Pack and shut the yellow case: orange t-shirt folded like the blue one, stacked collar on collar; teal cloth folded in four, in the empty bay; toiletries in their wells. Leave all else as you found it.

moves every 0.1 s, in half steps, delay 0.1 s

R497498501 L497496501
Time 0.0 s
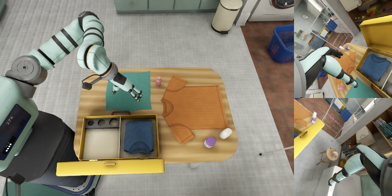C563 R444650236500600500596500472081t513490603i518589604m503590605e376616184 L480660334500600500404500527081t513510603i518411604m503410605e439640409

L496496509500496500500
L495494525499490502500
R497496501 L494492544498484503500
L492490562499478504500
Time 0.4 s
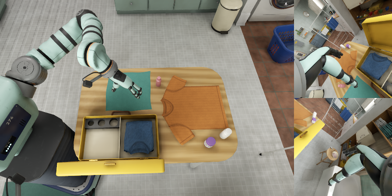C563 R444650236500600500596500472081t513490603i518589604m503590605e376616184 L480659338499600499403499522081t513510603i518411604m503410605e437639411

L492490576498474506500
L492490584498470506500
L491488588500466507500
L490488590499466509500
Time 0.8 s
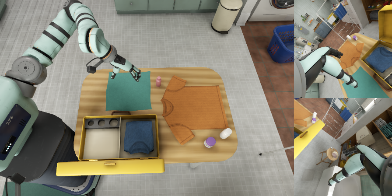C563 R444650236500600500596500472081t513490603i518589604m503590605e376616184 L478658355495600497400495501081t513510603i518411604m503410605e424634419

L490488590497468508500
L490488590498468506500
L490488590500466507500
L491488588500466507500
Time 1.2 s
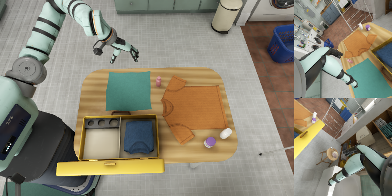C563 R444650236500600500596500472081t513490603i518589604m503590605e376617184 L476656375490599492404489476081t513510603i518411604m503410605e409628425

L491488588498466506500
L490488590497466508500
L490486590500468507500
L491488588500468507500
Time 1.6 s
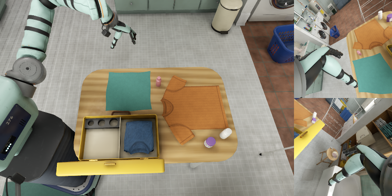C563 R444650236500600500596500472081t513490603i518589604m503590605e376617184 L475653395487598487414482452081t513510603i518411604m503410605e397624426

L490488590500466507500
L490488590500468507500e490498500
L490490583500470507500
L490490575500472507500
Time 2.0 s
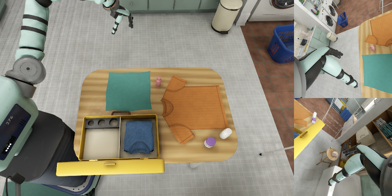C563 R444650236500600500596500472081t513490603i518589604m503590605e376617184 L473651415485597482430477433081t513510603i518411604m503410605e392622426

L492490562499476504500
L494492544501482503500
L495494525502490501500
L497496508502496501500
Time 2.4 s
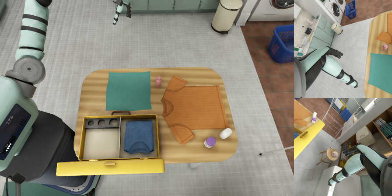C563 R444650236500600500596500472081t513490603i518589604m503590605e376617184 L472650428485596478442474423081t513510603i518411604m503410605e392621426

hold
hold
hold
hold
hold
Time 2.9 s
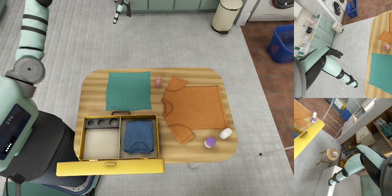C563 R444650236500600500596500472081t513490603i518589604m503590605e376616184 L472650429485597479443474422081t513510603i518411604m503410605e393621426

L494494498
hold
L497494498
hold
hold
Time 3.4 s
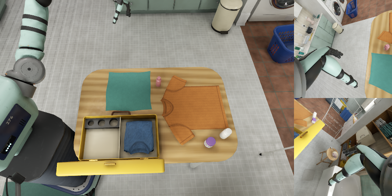C563 R444650236500600500596500472081t513490603i518589604m503590605e376616184 L471650428485597479443474422081t513510603i518411604m503410605e392621425

hold
B498504500
B494512500
B489520500
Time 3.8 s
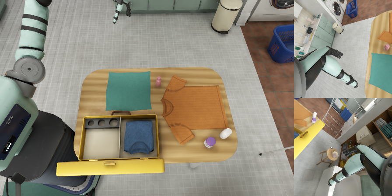C563 R444651237500600500596500472081t513490603i518589604m503590605e376616184 L471649429485597479443474422081t513510603i518411604m503410605e392621426

B485528500
B481536500
B477543500
B475548500
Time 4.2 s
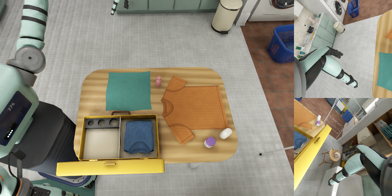C563 R440650253500600500596500472081t513490603i518589604m503590605e373616198 L468649445485597479443474422081t513510603i518411604m503410605e389621440

B473553500
B470556501
B469558501
B469559500
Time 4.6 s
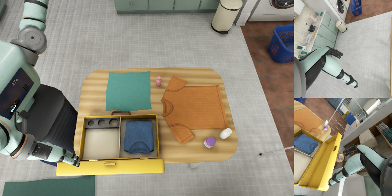C563 R435650279500600500596500472081t513490603i518589604m503590605e368616223 L462650472485597479443474422081t513510603i518411604m503410605e384621465

B469558500
B470556500
B473552500
B476547500
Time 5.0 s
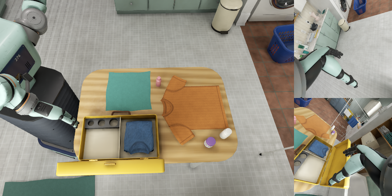C563 R429650309500600500596500472081t513490603i518589604m503590605e362616252 L456650501485596479443474422081t513510603i518411604m503410605e378621494

B478542500
B481535500
B485528500
B490519500
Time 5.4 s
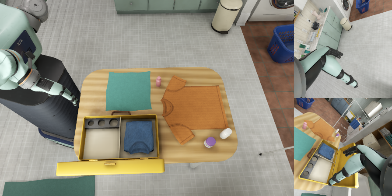C563 R425650329500600500596500472081t513490603i518589604m503590605e356617276 L452650522485596479443474422081t513510603i518411604m503410605e373621518

B495511500
B498505499
B499505494
B498511486
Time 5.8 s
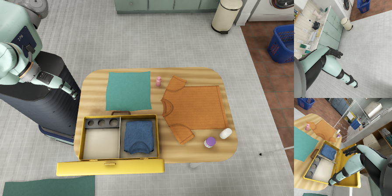C563 R424650332500600500596500472081t513490603i518589604m503590605e356617279 L452650524485597479443474422081t513510603i518411604m503410605e373621521

B497519477
B497526469
B496532462
B494538455
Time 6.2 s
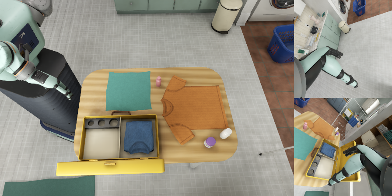C563 R419650334500600500594500465081t513490603i518589604m503590605e349616286 L462649523483597480437474427081t513510603i518411604m503410605e381621526

B494544449
B494549443
B494553437
B494557432
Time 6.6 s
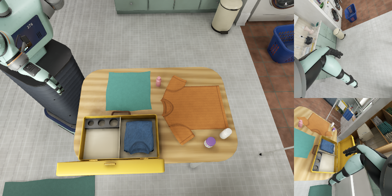C563 R409650341500600500585500447081t513490603i518589604m503590605e330617310 L487649519480597484424474440081t513510603i518411604m503410605e411621538

B493561429
B493565425
B493567422
B493568421
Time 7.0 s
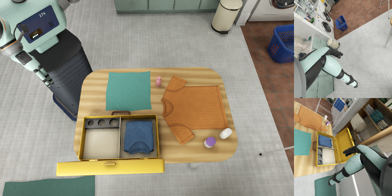C563 R400650352500600500573500431081t513490603i518589604m503590605e318617332 L513649510477597488414474457081t513510603i518411604m503410605e437621543

B493569420
B493569419
B493568420
B493567422
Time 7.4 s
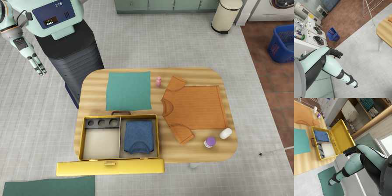C563 R393650366500600500553500415081t513490603i518589604m503590605e308617367 L541650491474597494406474479081t513510603i518411604m503410605e476621542

B493565424
B493562427
B494559431
B494555435
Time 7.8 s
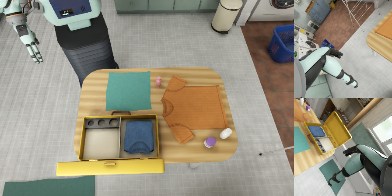C563 R390650381500600500532500405081t513490603i518589604m503590605e307617402 L563650468474596500404474502081t513510603i518411604m503410605e511621533

B494551440
B494546447
B495540453
B495534459
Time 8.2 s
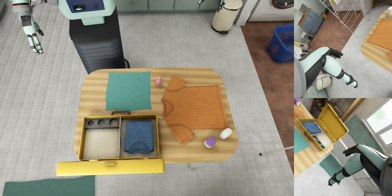C563 R389650392500600500515500401081t513490603i518589604m503590605e312617430 L575650447474596505405474519081t513510603i518411604m503410605e537621519

B496528467
B497522475
B498515483
B498508490
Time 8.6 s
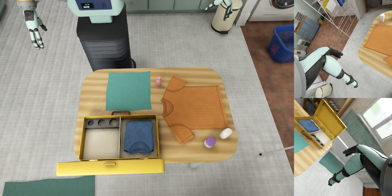C563 R390650398500600500505500400081t513490603i518589604m503590605e317617445 L580650436475596508408474528081t513510603i518411604m503410605e550621510

hold
hold
hold
hold
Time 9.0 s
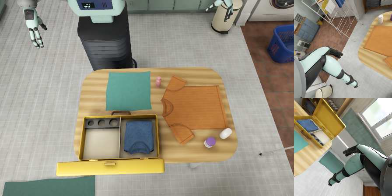C563 R389650399500600500504500400081t513490603i518589604m503590605e317617447 L580649434475597508408474529081t513510603i518411604m503410605e552621508

hold
hold
hold
hold
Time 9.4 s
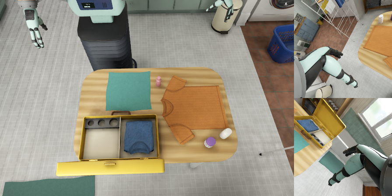C563 R390650399500600500504500400081t513490603i518589604m503590605e318616447 L580650434475597508408474529081t513510603i518411604m503410605e552621508

hold
hold
R499506502m500499500 L485504497498504499500
R499514502m500499500 L468514493498510499500
